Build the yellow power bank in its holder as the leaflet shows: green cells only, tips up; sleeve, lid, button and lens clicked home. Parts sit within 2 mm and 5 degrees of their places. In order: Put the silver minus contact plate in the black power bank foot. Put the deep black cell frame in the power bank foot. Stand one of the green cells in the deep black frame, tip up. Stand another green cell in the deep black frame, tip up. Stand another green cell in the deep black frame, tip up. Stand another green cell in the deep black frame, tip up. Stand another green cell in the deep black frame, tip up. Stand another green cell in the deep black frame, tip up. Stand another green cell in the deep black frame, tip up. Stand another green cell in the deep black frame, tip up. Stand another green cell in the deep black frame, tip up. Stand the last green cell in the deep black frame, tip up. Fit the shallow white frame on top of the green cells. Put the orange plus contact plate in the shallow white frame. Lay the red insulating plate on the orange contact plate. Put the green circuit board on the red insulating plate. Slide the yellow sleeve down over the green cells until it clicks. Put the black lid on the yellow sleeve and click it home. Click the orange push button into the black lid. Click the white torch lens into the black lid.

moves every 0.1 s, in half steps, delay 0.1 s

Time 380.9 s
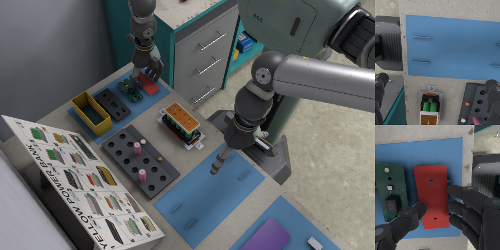C559 R478733438499600500572501569031t500475645i523524647m500524647r477524647e458630500 L542702352501600501427501432126t500575645i523399631m500426647r477397629e609607327

hold
hold
hold
R498504499
R496508495
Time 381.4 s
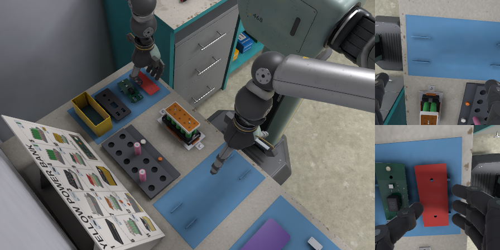C559 R478732438499600500572501569038t500472645i523528647m500527647r477527647e458629500 L542702352501600501427501432126t500575645i523399631m500426647r477397629e609607327

R498514496
R500514500
R502508501
hold
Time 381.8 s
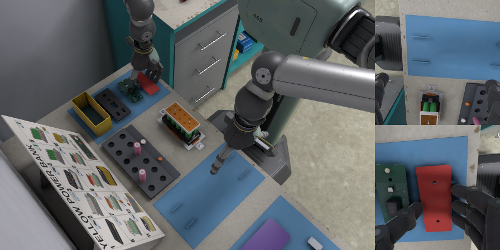C559 R477735437499600500572500569038t500472645i523528647m500527647r477527647e458631499 L542702352501600501427501432126t500575645i523399631m500426647r477397629e609607327

hold
Rt500502500i500497500m500498500r500497500
Rt500506500i500494500m500495500r500494500
Rt500509500i500491500m500491500
Rt500505500i500494500m500495500r500494500
